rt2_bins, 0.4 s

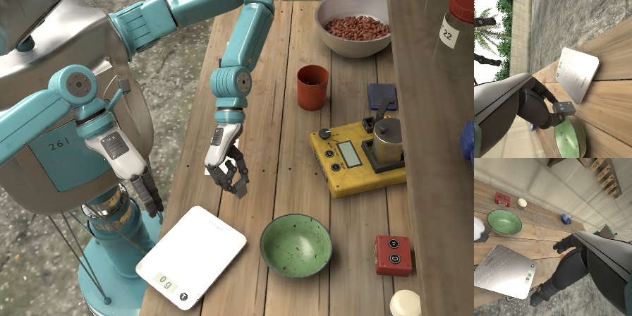R 409 24 278, 0 0 -100, 100 0 0, 96, tips 15 -12 123, 21 106 124, 4 106 125. L 437 221 138, 55 9 -83, -16 99 0, 11, tips 15 -27 124, 18 -62 126, 7 -45 62. Camera 966 -101 999, -53 33 -78, 61 79 -8

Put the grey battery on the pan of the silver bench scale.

0 128 128 128 128 128 128 0 128 128 128 128 128 128 128 128 128 130 53 120 128 129 82 255 128 128 128 128 128 128 128 128 128
